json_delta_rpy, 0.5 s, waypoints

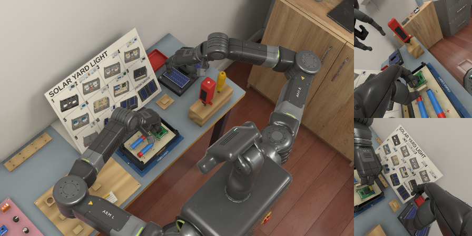R 454 -296 1040, 0 0 -100, 92 39 0, 66, tips 15 6 124, 24 88 125, 6 88 125, -10 40 66, -21 40 59. L 417 -101 913, 0 1 -100, -1 100 1, 14, tips 15 -32 125, 24 -61 125, 7 -61 125, -10 -40 66, -21 -39 60. Base. Camera -116 462 2347, 30 -41 -86, -73 -68 6

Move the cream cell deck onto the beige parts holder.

{"right": {"position": {"x": -7.6, "y": 13.0, "z": 5.6}, "rotation": {"roll": 0.1, "pitch": 0.6, "yaw": 2.0}, "thumb": {"thumb_x": -0.1, "thumb_y": 0.1, "thumb_z": 0.0}, "index": {"index_x": 0.0, "index_y": 0.6, "index_z": 0.0}, "middle": {"middle_x": 0.0, "middle_y": -0.2, "middle_z": 0.0}, "ring": {"ring_x": 0.0, "ring_y": 0.0, "ring_z": -0.6}, "little": {"little_x": 0.3, "little_y": 0.0, "little_z": 0.0}}, "left": {"position": {"x": -0.2, "y": -3.4, "z": -12.9}, "rotation": {"roll": -0.1, "pitch": -0.1, "yaw": -0.3}, "thumb": {"thumb_x": -0.2, "thumb_y": 0.1, "thumb_z": 0.1}, "index": {"index_x": 0.1, "index_y": -0.3, "index_z": 0.0}, "middle": {"middle_x": 0.0, "middle_y": -0.3, "middle_z": 0.1}, "ring": {"ring_x": 0.1, "ring_y": -0.1, "ring_z": 0.5}, "little": {"little_x": -0.1, "little_y": 0.1, "little_z": -0.6}}, "base": {"forward": 0.2, "left": -0.1, "turn_left": 0.0}}
